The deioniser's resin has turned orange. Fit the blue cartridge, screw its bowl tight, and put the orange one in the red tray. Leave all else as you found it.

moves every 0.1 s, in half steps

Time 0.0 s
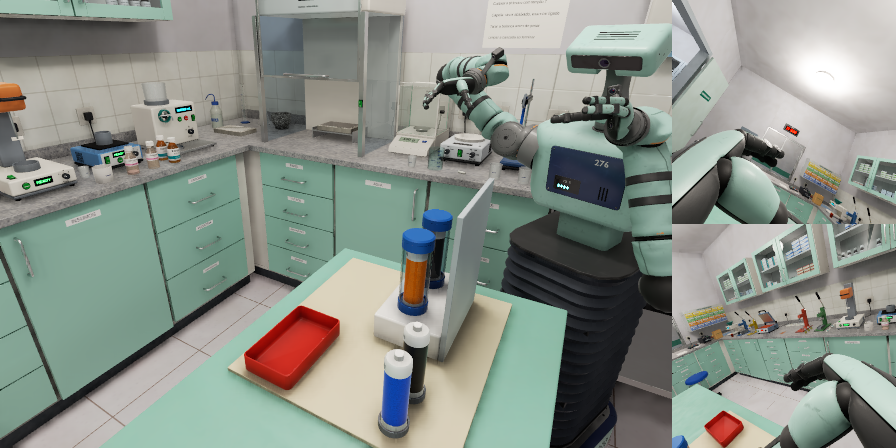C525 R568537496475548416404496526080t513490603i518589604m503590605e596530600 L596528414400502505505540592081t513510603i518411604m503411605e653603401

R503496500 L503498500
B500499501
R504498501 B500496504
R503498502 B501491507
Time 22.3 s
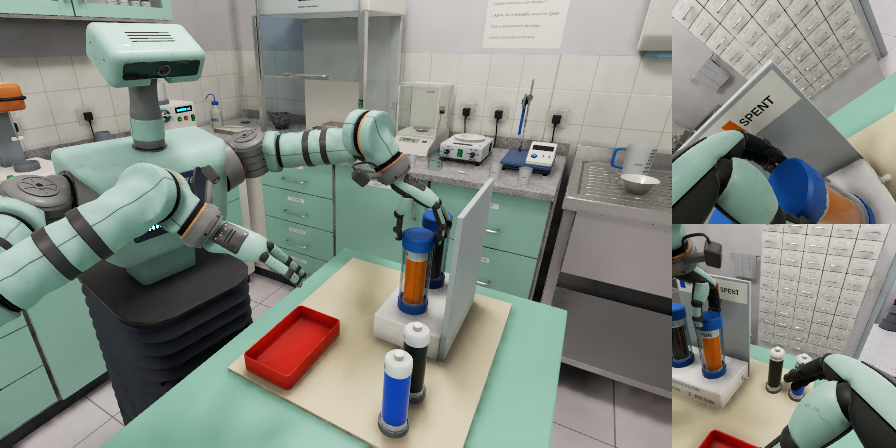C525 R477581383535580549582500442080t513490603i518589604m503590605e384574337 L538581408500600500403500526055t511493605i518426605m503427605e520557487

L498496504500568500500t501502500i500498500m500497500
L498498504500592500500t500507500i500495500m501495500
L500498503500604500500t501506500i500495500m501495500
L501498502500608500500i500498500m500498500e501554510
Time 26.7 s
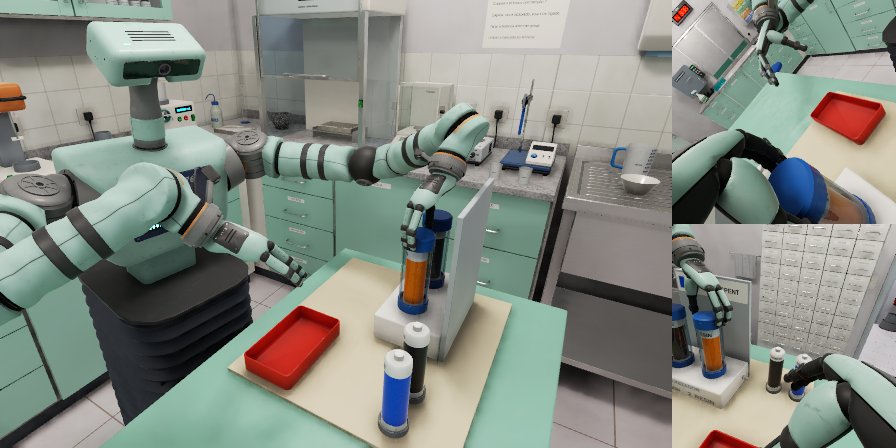C525 R477581383535580549582500442080t513490603i518589604m503590605e384573337 L538581409499600500570501572057t513496604i518427605m503426605e518567477

L496496501500548497500t499495500i500501500m500505500
L497494503502504499500t499495500
L498496504502462499500t500488500i500507500
L498496504502426499500t501476497i499516499m500506499
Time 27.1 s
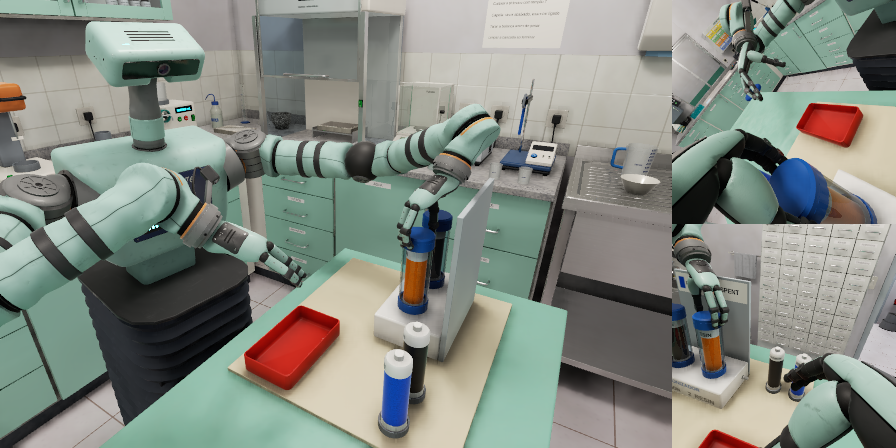C525 R477581383535580549582500442080t513490603i518589604m503590605e384573337 L538581408500600500575500567053t512494604i518428605m503429605e517566475

L498496504500404500500t504466493i499522497m500510498e521548574
L497496503499394498500t504469494i499520497
L497496503499392498500t504471494m500511498
L496496501498392501500t504474495i499518497m500510498
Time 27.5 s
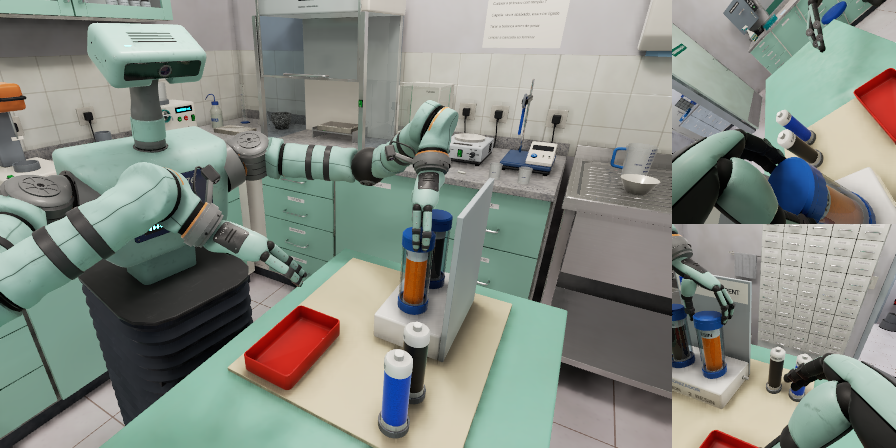C525 R477581384535580549582500442080t513490603i518589604m503590605e384574337 L538581409500600501507499600050t512492605i518429605m503429605e521572491

L496496501498392501500t504479497i499515498m500508499e503480529
L496496501500392500500t504482498i500513499m501506499
L496496501500392500500t503486499i500511500m501505500
L496496501499394498500t503488499i500509500
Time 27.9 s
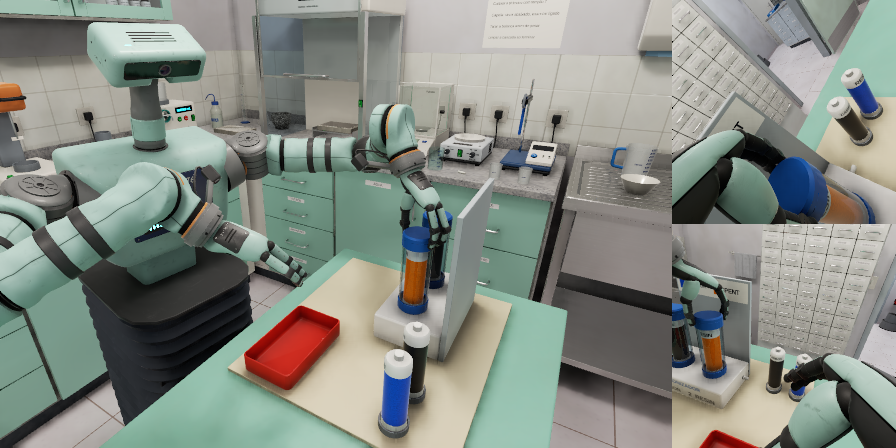C525 R477581384535580549582500442080t513490603i518589604m503590605e384574337 L538581409499600501432499573051t512492605i518428605m503429605e521565495

L496496501499400498500t502491500i500507500m500504500
L497496500500420500500t501497500i500503500m500502500
L497494500502450499500t500501500i499500500m500500499
L497496500502490499500i500499500m500499500
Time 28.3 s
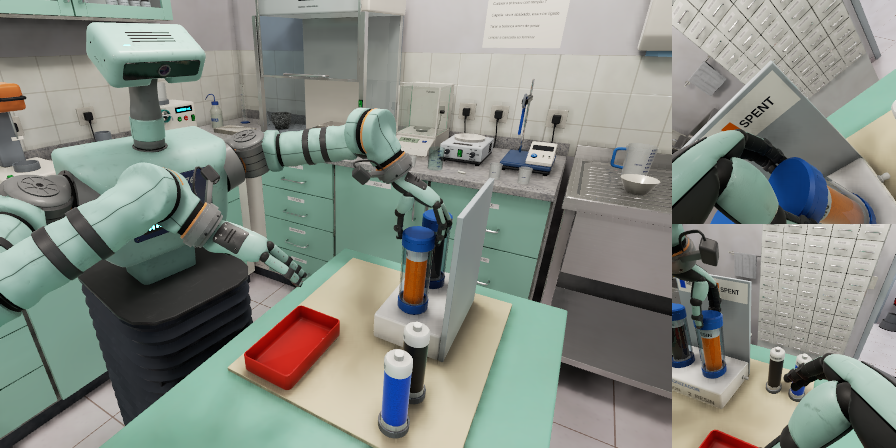C525 R477581383535580549582500442080t513490603i518589604m503590605e384574337 L538581409500600500403500524053t512494605i518428605m503429605e519555488

L496496501500530500500t500501500i500498500m500498500e506532513
L497496503498568501500t500502500i500498500m500497500
L498498501500594500500t500506500i500495500m500495500
L500498503499604498500i500494500m500494500
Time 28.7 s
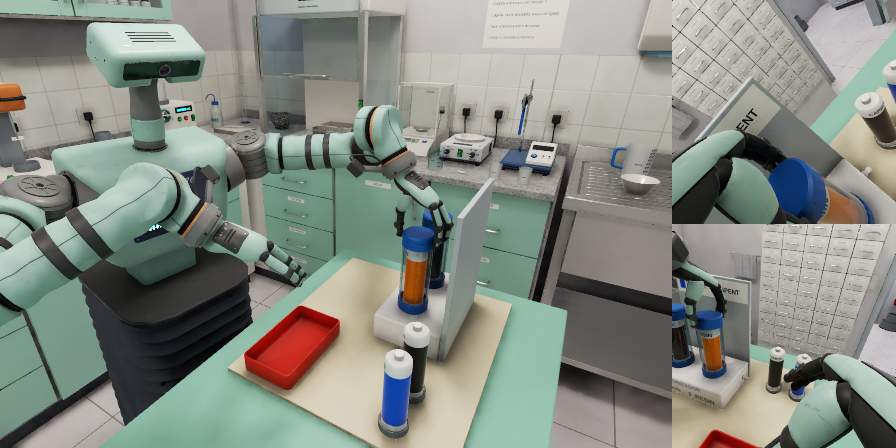C525 R477581383535580549582500442080t513490603i518589604m503590605e384574337 L538581408499600500423499564059t512496605i518424606m503425605e521563493

L500496503500608500500i500497500m500497500
L498496501500610500500
L498498501500610500500t501500500i500501500
L498498501500608500500i500501500
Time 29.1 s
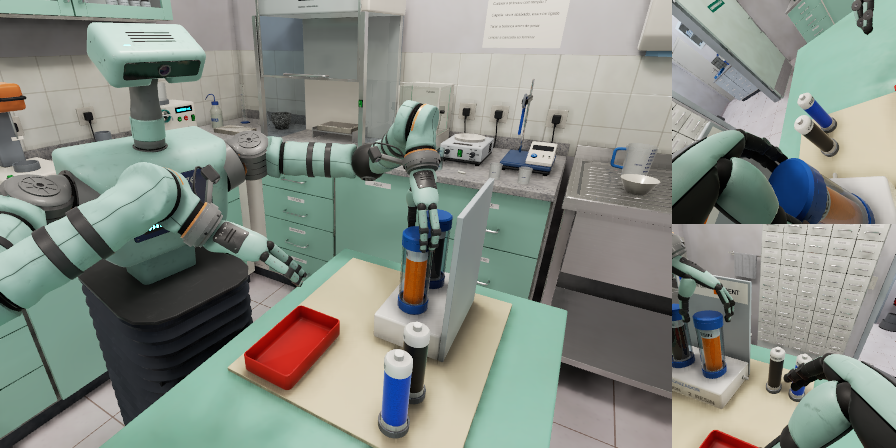C525 R477581383535580549582500442080t513490603i518589604m503590605e384574337 L538581409499600501496499600066t512500605i518421606m503422605e521571493

L497498500499608498500t500498500i500502500m500503500
L497498500499608498500t500492500i500507500m500505500
L496496501500602500500t500495500i500509500m500505500
L496496501500580500500t500496500i500504500m500505500
